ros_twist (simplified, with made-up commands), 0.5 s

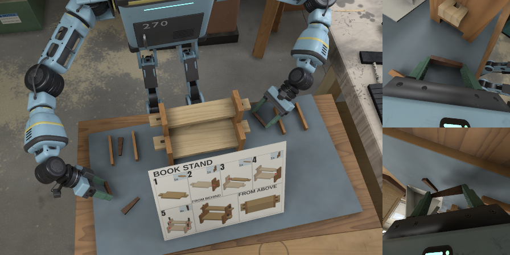R 632 -327 69, 18 62 -76, -85 -29 -44, 74. L 455 294 42, 27 -69 -67, -93 -38 1, 74. Base. Camera 1063 -108 1227, -46 9 -88, 20 98 0

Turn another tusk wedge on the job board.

right_twist: {linear: {x: 0.003, y: 0.001, z: -0.030}, angular: {x: 0.47, y: 0.71, z: -1.03}}
right_gripper: {position: 0.064}
left_twist: {linear: {x: -0.001, y: 0.000, z: -0.008}, angular: {x: 0.00, y: 0.00, z: 0.00}}
left_gripper: {position: 0.090}
cmd_vel: {linear: {x: 0.000, y: 0.000}, angular: {z: 0.000}}
